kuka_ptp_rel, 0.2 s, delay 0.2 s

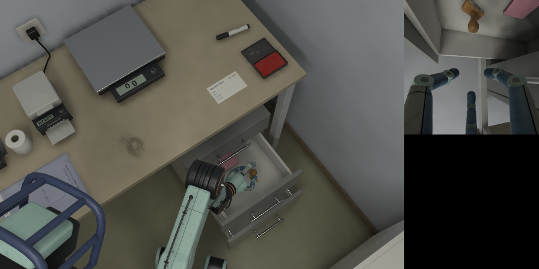R joints 10 56 113 18 -61 -56, 542 -179 522, 74 -42 -52, 65 62 43, 54, tips 0 -35 146, 30 18 147, -31 17 147. Torso joints 63. Camera -7 -185 2211, 37 13 -92, 20 -98 -6

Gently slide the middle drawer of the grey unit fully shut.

PTP_REL {A1 5.32, A2 0.15, A3 3.24, A4 -10.77, A5 -3.55, A6 0.71}
GRIP(43.4)
SET_thumb({thumb_x 0.0, thumb_y 2.1, thumb_z 0.0})
SET_index({index_x -1.8, index_y -1.4, index_z 0.0})
SET_middle({middle_x 1.9, middle_y -1.1, middle_z 0.0})
